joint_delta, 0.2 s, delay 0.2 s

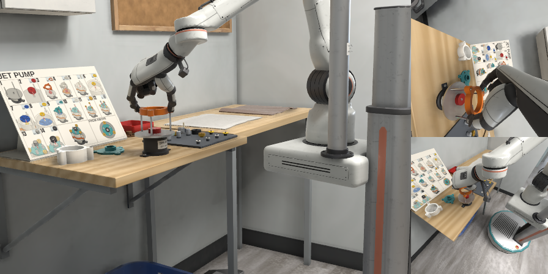R joints -66 7 114 -77 58 35, 431 410 997, 39 -42 -82, 75 67 1, 55, tips 22 14 177, 21 117 178, 9 64 89, -14 61 79, -31 59 73. Torso joints 462. Base. Camera -777 1357 1174, 71 -68 -18, -70 -72 -2

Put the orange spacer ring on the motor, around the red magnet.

R500530524466471572485t500516499i501484499m500500500r500500500l501500500 B500500500
